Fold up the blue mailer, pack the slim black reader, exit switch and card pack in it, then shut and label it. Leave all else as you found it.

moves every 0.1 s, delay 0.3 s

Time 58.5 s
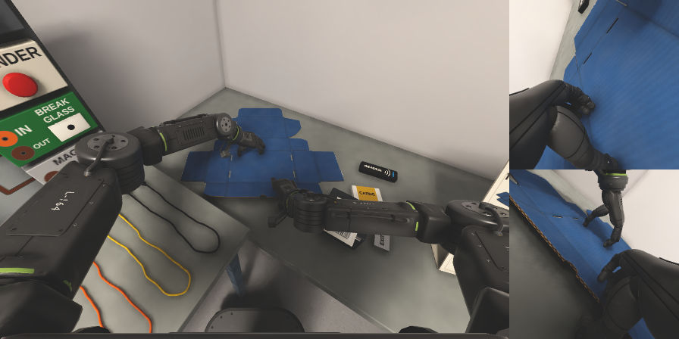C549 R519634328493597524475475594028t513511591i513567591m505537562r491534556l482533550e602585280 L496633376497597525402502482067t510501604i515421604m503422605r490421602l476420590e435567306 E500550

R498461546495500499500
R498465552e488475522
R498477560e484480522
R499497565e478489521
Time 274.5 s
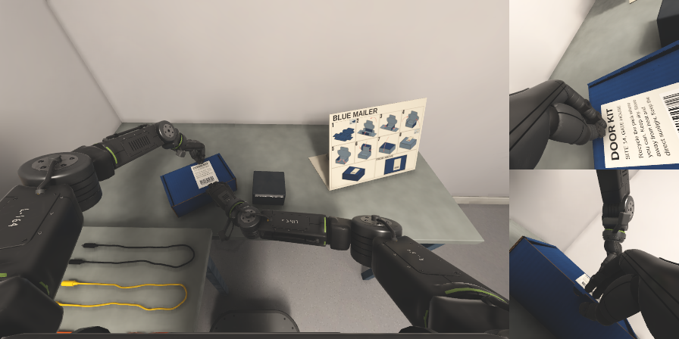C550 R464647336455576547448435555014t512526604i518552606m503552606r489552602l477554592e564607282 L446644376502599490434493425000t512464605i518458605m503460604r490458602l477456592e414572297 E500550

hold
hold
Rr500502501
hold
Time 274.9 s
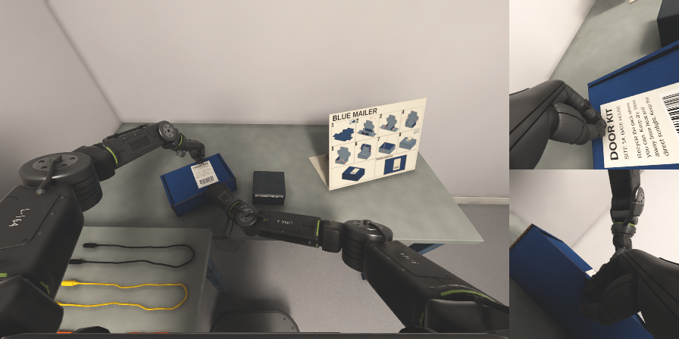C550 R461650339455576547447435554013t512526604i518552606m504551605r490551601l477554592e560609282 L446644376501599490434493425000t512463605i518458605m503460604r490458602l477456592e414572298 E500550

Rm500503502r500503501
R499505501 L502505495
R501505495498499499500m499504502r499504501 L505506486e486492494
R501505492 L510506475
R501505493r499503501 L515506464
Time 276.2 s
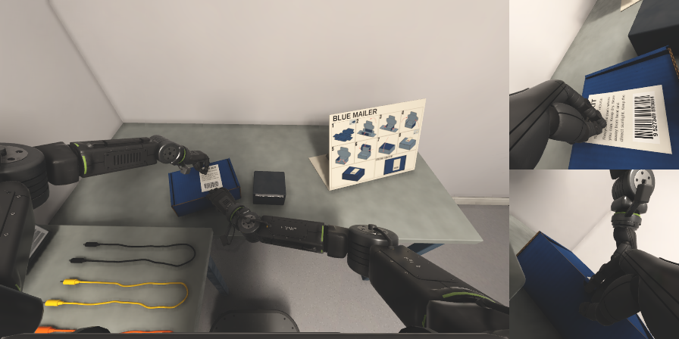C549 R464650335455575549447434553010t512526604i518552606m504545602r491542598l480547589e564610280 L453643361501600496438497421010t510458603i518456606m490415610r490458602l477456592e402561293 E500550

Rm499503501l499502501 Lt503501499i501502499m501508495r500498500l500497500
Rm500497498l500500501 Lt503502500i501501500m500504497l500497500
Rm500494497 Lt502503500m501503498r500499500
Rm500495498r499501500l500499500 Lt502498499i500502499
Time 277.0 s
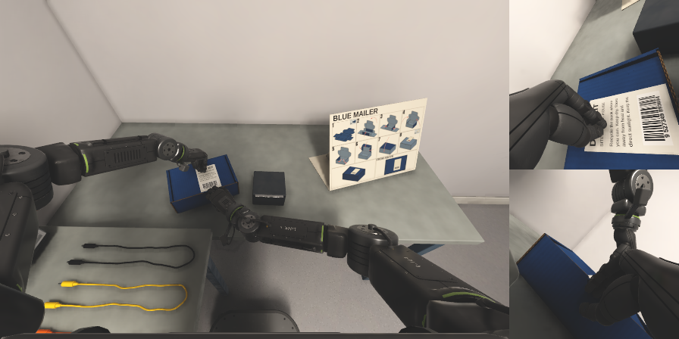C550 R463650334454575548447434553014t512526604i518552606m503553605r488561604l477555592e564610278 L451643363500600495437496423000t511461603i519457606m503456606r489458602l477456592e402563291 E500550

R517470519490506493500t500505500i500493500m500494500r500493499l500493499
R518475527487508491500t500504500m500494500r500494499 L505499500
R516482530485509489500t500505500m500494500r500494500e498455536
R513488529484510489500t500502499m500499499r500495500l500499500e491456533 Lt501498500
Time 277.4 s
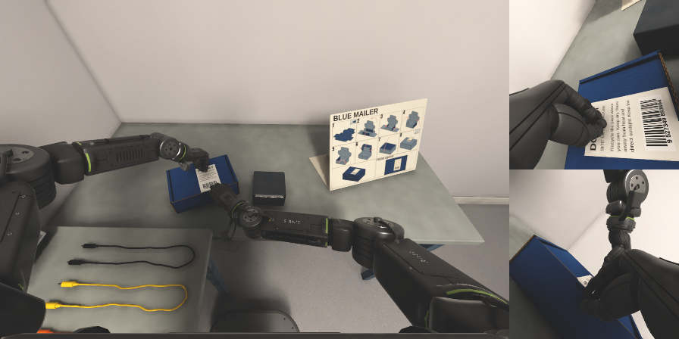C550 R467644337459579546447438558003t513531605i518546606m503547606r489549603l477547592e567604284 L453642364500600495437496423000t511461603i519457605m503457606r489458602l477456592e404563292 E500550

R509495526484510488500t501507498i500495499m500498499
R506500523484510489500t501511496i499493498m500497499
R505503521485510488500t501508497i499494498m500498499
R504505517487509490500t501504499i499497499m500499500
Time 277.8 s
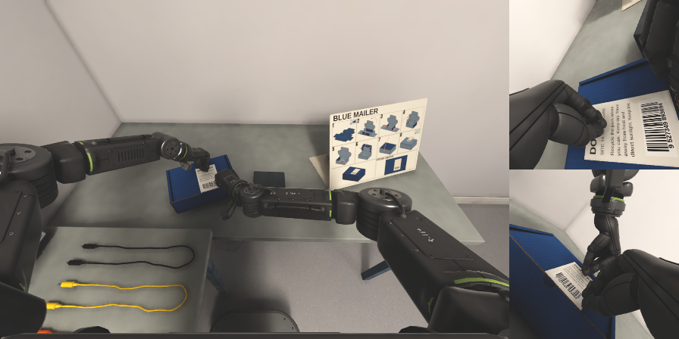C550 R471640346472590535448456573000t512534604i518543606m503543605r489543602l477544592e566591294 L453643364500600495437496423000t511461603i519457605m503456606r489458602l477456592e404563292 E500550

R503509510 L501499499
R503512504495503497500i500497499
R502511501
R502509500i500498499
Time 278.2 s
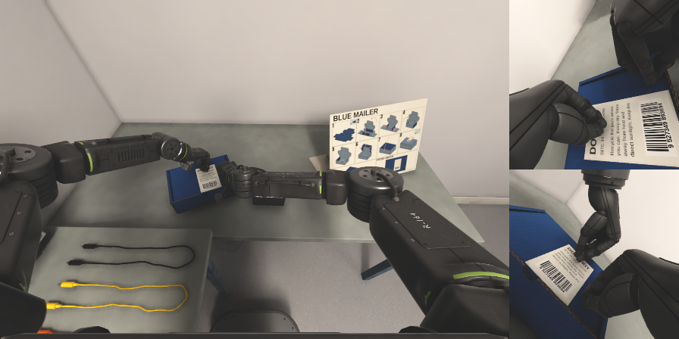C550 R473642352486596523451473583000t512535604i517542606m503542605r489542602l477544592e560584298 L453643364500600495437496423000t511461603i519457605m503456606r489458602l477456592e404563292 E500550

R501507499t501503498
R501507499t501504498
Rt501508497i500495499m500498499
Rt502509497i500495498m500497498
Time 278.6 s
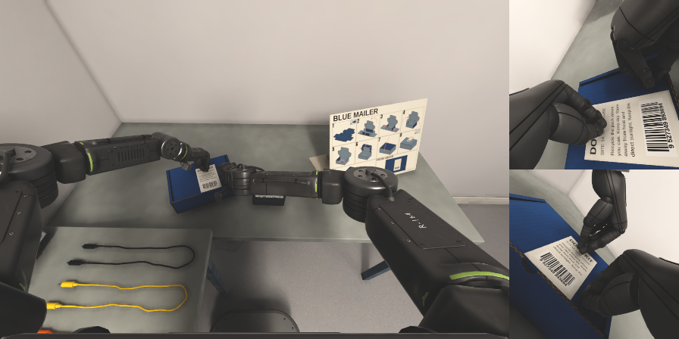C550 R473645352487597521452475584000t512536604i518542605m503542605r489542602l477544592e558585298 L453642364500600495437496423000t511461603i519457605m503456606r489458602l477456592e404563292 E500550

hold
Ri499495498
Rt501507497m501498499
hold
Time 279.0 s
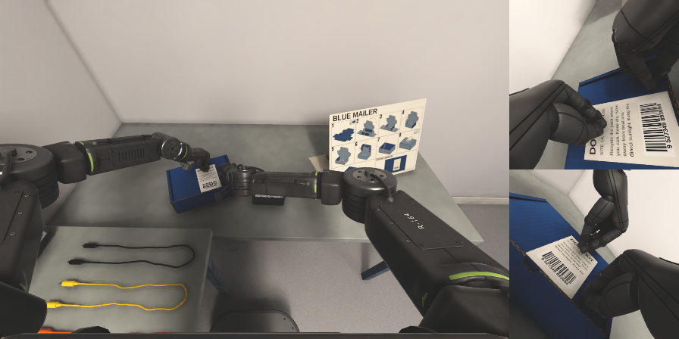C550 R473645353486597521452475584000t512537603i519542605m503541605r489542602l477544592e558585299 L453642364500600495437496423000t511461603i519457605m503456606r489458602l477456592e404563293 E500550

hold
Rt501507498
hold
Ri498493497 L499500500
Rt502507498
hold
R500505500
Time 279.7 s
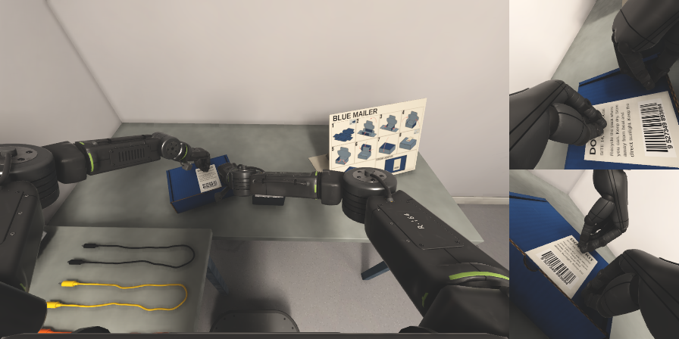C550 R473645353487597522452475584000t512539603i518543606m504542605r489542602l477544592e558585299 L453642364500600495437496423000t511461603i519457605m503456606r489458602l477456592e404563293 E500550

hold
Lm500503499
Lt502499499
L500501500
L500504499
L500506499
L500508499
L500509499
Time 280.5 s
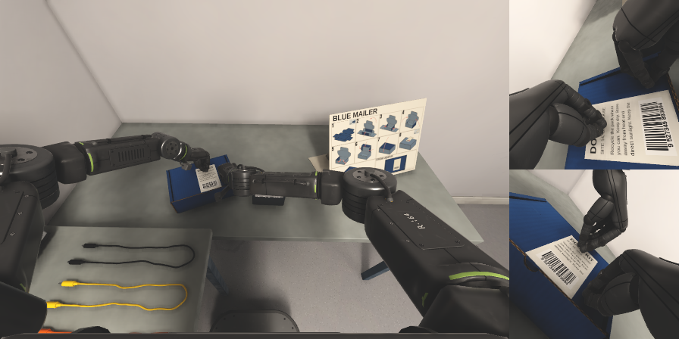C550 R473645353487597521452475584000t512539603i517544606m504542605r489542602l477544592e558585299 L453643364500600495437496423000t511462603i519457605m502457606r489458602l477456592e404564293 E500550

L500510499m501502499
R500505500 L500511498
L499511498i500501500
hold
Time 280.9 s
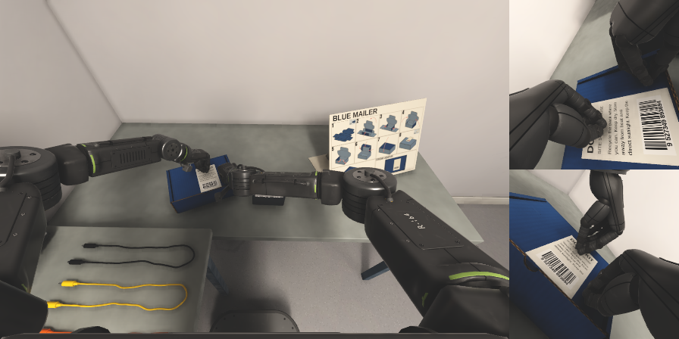C550 R473645353486597522452475584000t512539603i517544606m504542605r489542602l477544592e558586299 L453644365501600495437497423000t511462603i519457605m503458605r489458602l477456592e404565293 E500550

L497511500
L496511501
L495512503
L494512504
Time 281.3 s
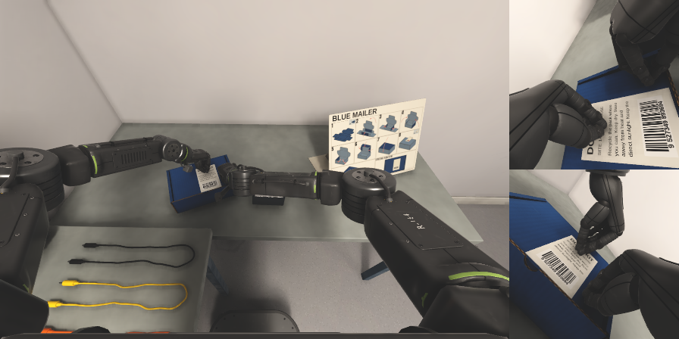C550 R473645353487597522452474584000t512539603i517544606m504542605r489542602l477544592e557586299 L453645365501600496437498423000t512463603i519458605m503460605r489458602l477456592e404566294 E500550

L493512505i500498501m499498501
L493511506t501495498i500499500m499499501
L492511506t502489496i499502499m499500500
L493511506t502487495i499503498m500501500
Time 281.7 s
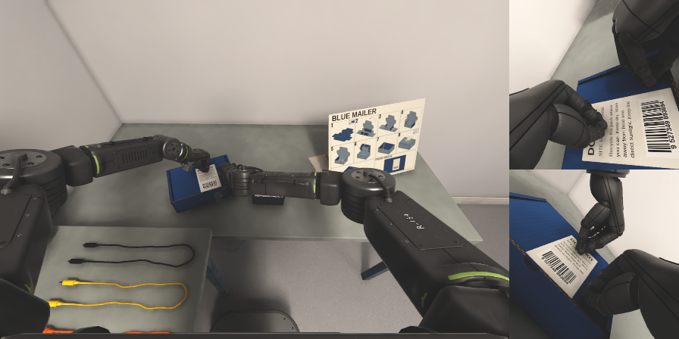C549 R473645354486597522452474584000t512539603i517544606m504543605r489542602l477544592e557586300 L452645367501600496437497423000t512464603i519460605m504461604r489458602l477456592e405567295 E500550

L492512506
L493512506t503488496
L493512506i499503499
L493512506t503488496i498504499m501501500
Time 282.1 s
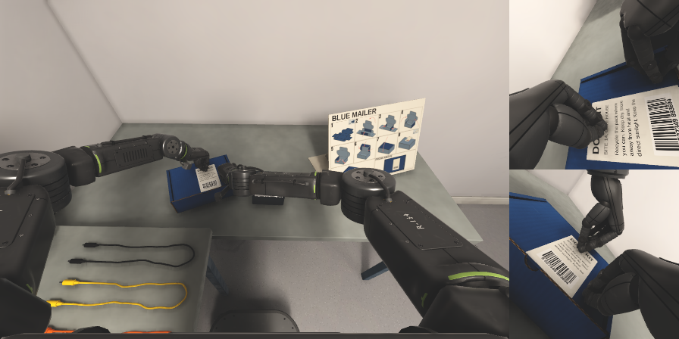C549 R473645354486597522452474584000t512539603i517544606m504543605r489542602l477544592e557586300 L451645368501600495437497423000t511462603i519460604m503461604r489458602l477456592e406568295 E500550

L494512504
hold
hold
Lt503490496
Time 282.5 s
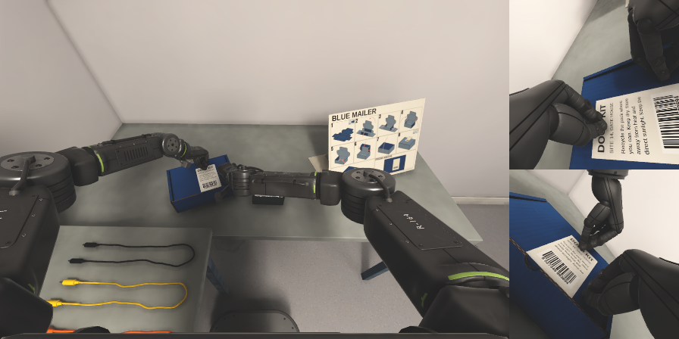C549 R473645354486597522452474584000t512539603i517544606m504543605r489542602l477544592e557586300 L450645370501600495437497423000t511461603i518460604m503461604r489458602l477456592e407569295 E500550

Li500504498
R499504501 L496512500
R499499501t502502499i500495498m500499499r500502500l500502500 L497507500t503489496
R499492500500500500500t501494501i500502500m500505500r500507500l500506500 L497501499
R496490492504496503500t501488501i500507499m500508500r500510500l500509500 L499498499497504500500
R493489480509492508500t501489501i500510500m500509500r500508500l500507500e517509494 L501496498496508500500t502490496
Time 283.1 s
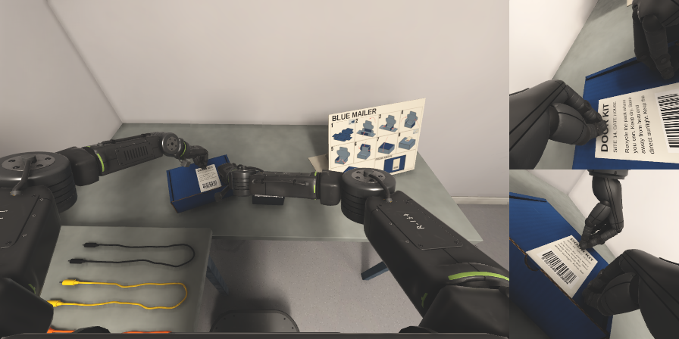C549 R473645354486597522452474584000t512539603i517544606m504543605r489542602l477544592e557586300 L450645370501600496437497423000t512461603i518460604m504460604r489458602l477456592e407569295 E500550

R491492470513489511500i500506500r500505500l500505500e521519487 L504494497495512500500t502492497i498504498m500502499
R490493465515488513500e521526482 L506492497495513499500m500502499
R490497464516487514500e518532477 L506493497496510499500
R490503465516487514500
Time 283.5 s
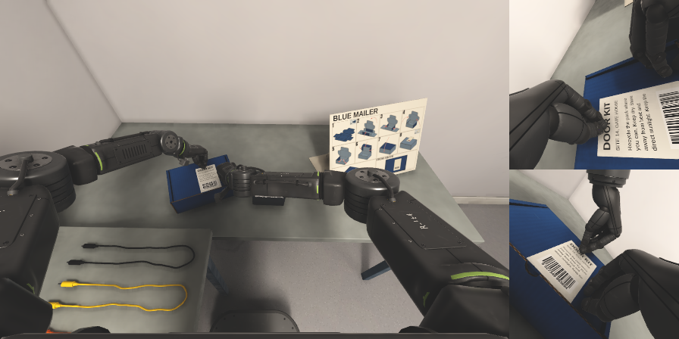C550 R472643349482595526449468580010t513529604i518551605m503551605r489551602l477552592e562587296 L450644369500600492433495426000t512460603i519458605m504459605r489458602l477456592e408568293 E500550

R489510466517486514500 L502498498499503500500
R489518467516487513500 L500499499
R489527473514488512500 Lt502498499i500503499m500501499
R491535481511491509500e486548451 Lt501500500i500502500m500501500
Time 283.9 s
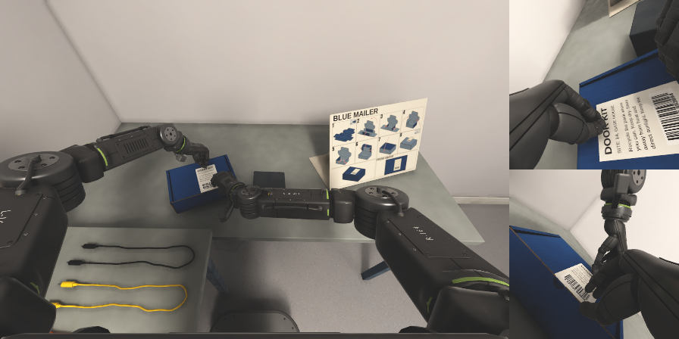C550 R467642339464585538445448566013t513527604i518552606m503553605r489552602l477554592e567598289 L452642368500599488426492434000t511459603i517456605m503458605r489458602l477456592e410570294 E500550

R493533492507494506500e481535462 Lt501501500i501502500m500501500
R495525501e481521477 Lt501500499m500501500
R497513504e486510489 Lt501501499i500502499
hold
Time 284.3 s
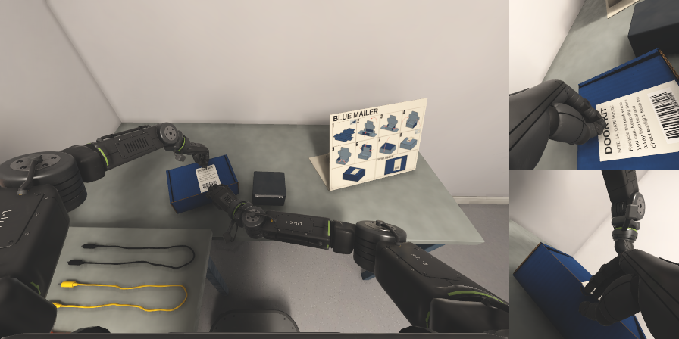C550 R463649332449574544446432550013t513527604i518552606m503553605r489552602l477554592e565613275 L451642368500599488425492434000t511460603i518456606m503458606r489458602l477456592e410570294 E500550

R500501501 Lt500499500
Lt501498499
hold
Lt501498499i501499500m499500500
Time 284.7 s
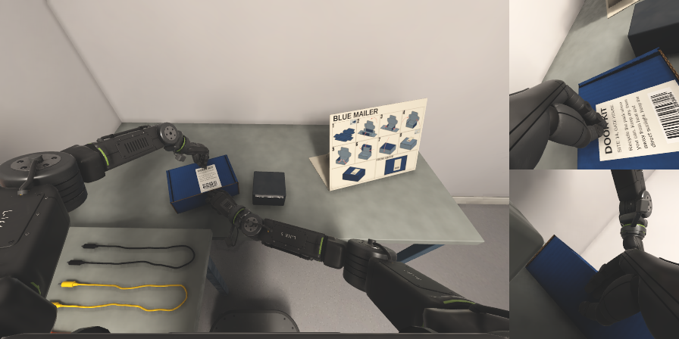C550 R462654333447572545446431548013t513527604i518552606m503553605r489552602l477554592e562615272 L451642368500599488425492434000t511463603i518458605m503459605r489458602l477456592e410570294 E500550

hold
hold
R500499498 Lt500499499i500498500
R499499498
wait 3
